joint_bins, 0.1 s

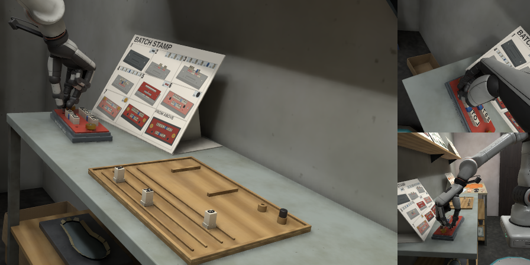R joints -26 -7 128 -3 31 -15, 479 238 65, -7 -4 -100, 86 50 -7, 4, tips 21 54 176, 34 79 178, 9 80 177, -14 61 80, -31 60 72. Torso joints 365. Base. Camera 15 -1037 388, 58 76 -27, 81 -58 12

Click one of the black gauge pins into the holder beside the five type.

128 128 129 128 127 129 0 128 128 128 128 128 128 128 128 128 128 128 128 128 128 128 128 128 128 128
